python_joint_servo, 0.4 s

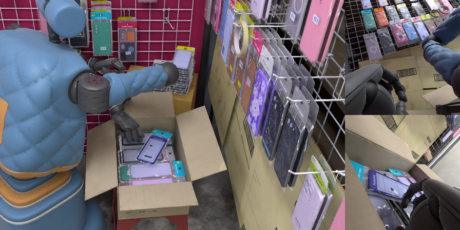R joints 107 8 -128 118 -86 104 31, 378 -197 565, -4 -28 -96, -12 -95 29, 19, tips 18 21 109, 26 69 109, 6 44 75, -13 40 66. L joints 36 40 -41 130 60 -18 -2, 498 6 728, 23 -79 -57, -46 43 -78, 0, tips 17 -39 107, 24 -50 109, 6 -44 71, -13 -40 63. Torso joints 93. Camera -500 -1155 1684, 61 52 -60, 68 -73 6
right.servo_j([1.860, 0.133, -2.242, 2.057, -1.500, 1.824, 0.545])
right.gripper.move(0.019)
right.move_thumb(0.018, 0.021, 0.109)
right.move_index(0.026, 0.069, 0.109)
right.move_middle(0.006, 0.044, 0.075)
right.move_ring(-0.013, 0.040, 0.066)
left.servo_j([0.628, 0.700, -0.721, 2.262, 1.043, -0.314, -0.031])
left.gripper.move(0.000)
left.move_thumb(0.017, -0.039, 0.107)
left.move_index(0.024, -0.050, 0.109)
left.move_middle(0.006, -0.044, 0.071)
left.move_ring(-0.013, -0.040, 0.063)
torso.move(0.093)

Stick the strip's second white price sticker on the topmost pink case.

right.servo_j([1.870, 0.141, -2.231, 2.074, -1.504, 1.818, 0.542])
right.gripper.move(0.017)
right.move_thumb(0.017, 0.023, 0.108)
right.move_index(0.026, 0.070, 0.109)
left.servo_j([0.627, 0.699, -0.721, 2.263, 1.042, -0.314, -0.031])
left.move_thumb(0.017, -0.040, 0.107)
left.move_index(0.024, -0.049, 0.108)
left.move_middle(0.006, -0.044, 0.070)
